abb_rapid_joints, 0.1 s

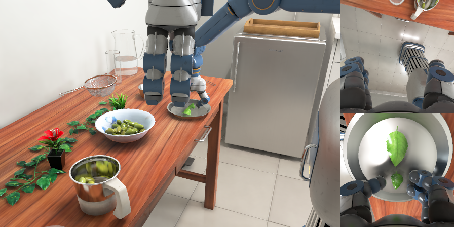R joints 10 80 -20 49 0 47 -11, 600 -301 23, 0 0 -100, 100 -3 0, 37, tips 0 -31 108, 15 29 109, -15 29 109. L joints 1 10 -22 103 -17 61 90, 395 384 385, 0 0 -100, 26 -97 0, 115, tips 0 72 116, 15 -71 117, -15 -71 117. Torso joints 248. Camera 245 757 512, 35 -83 -43, -92 -39 0
T_ROB_R: MoveAbsJ [9.5,79.5,-19.9,49.5,-0.1,47.3,-10.7], vmax, fine, tool0;
T_ROB_R: g_MoveTo 37.4;
T_ROB_R: Set_thumb [0.0,-30.9,107.5];
T_ROB_R: Set_index [15.2,29.1,109.4];
T_ROB_R: Set_middle [-15.2,29.1,109.4];
T_ROB_L: MoveAbsJ [1.1,9.8,-21.6,102.7,-17.2,61.2,90.1], vmax, fine, tool0;
T_ROB_L: g_MoveTo 114.6;
T_ROB_L: Set_thumb [0.0,72.0,115.6];
T_ROB_L: Set_index [15.2,-70.7,117.3];
T_ROB_L: Set_middle [-15.2,-70.7,117.3];
Set_torso [247.6];

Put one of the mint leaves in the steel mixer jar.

T_ROB_R: MoveAbsJ [10.0,80.9,-19.8,47.9,-0.1,47.3,-10.8], vmax, fine, tool0;
T_ROB_R: g_MoveTo 32.6;
T_ROB_R: Set_thumb [0.0,-27.9,107.5];
T_ROB_R: Set_index [15.2,25.1,109.4];
T_ROB_R: Set_middle [-15.3,25.1,109.4];
T_ROB_L: MoveAbsJ [1.1,9.8,-21.6,102.6,-17.2,61.3,90.1], vmax, fine, tool0;
